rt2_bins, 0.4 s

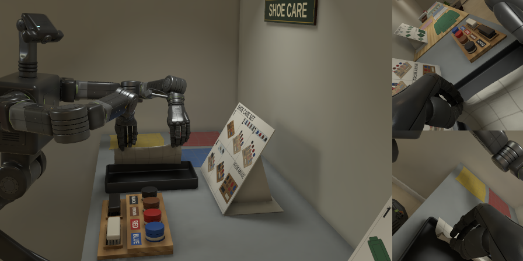R 361 -46 126, 0 4 -100, -15 99 4, 0, tips 15 39 124, 21 53 125, 4 53 125, -12 48 122, -27 49 109. L 547 -21 133, -1 -1 -100, -15 99 -1, 0, tips 16 -48 120, 20 -60 125, 4 -56 124, -12 -54 122, -28 -55 109. Base. Camera 614 -1628 602, 1 97 -25, 100 -1 0

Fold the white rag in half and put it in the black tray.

0 132 102 109 128 128 128 255 128 128 128 128 128 128 128 128 128 128 128 128 128 128 128 132 102 107 128 128 128 255 128 128 128 128 128 128 128 128 128 128 128 128 128 128 128 128 128 128
